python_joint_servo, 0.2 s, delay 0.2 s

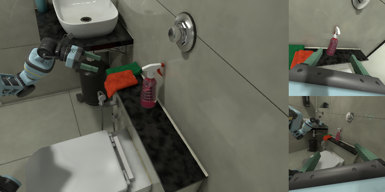R joints 72 23 -6 115 -78 77 -57, 501 -103 939, 8 99 -7, 91 -4 40, 110. L joints 16 38 69 136 -128 73 15, 385 605 909, 88 37 -31, 41 -91 9, 88. Torso joints 225. Camera 850 -85 1506, -23 68 -69, 93 37 7
right.servo_j([1.250, 0.393, -0.100, 2.013, -1.353, 1.337, -0.987])
right.gripper.move(0.110)
left.servo_j([0.279, 0.672, 1.206, 2.373, -2.227, 1.276, 0.270])
left.gripper.move(0.088)
torso.move(0.225)

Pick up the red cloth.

left.servo_j([0.253, 0.627, 1.108, 2.232, -2.463, 1.269, 0.306])
left.gripper.move(0.079)
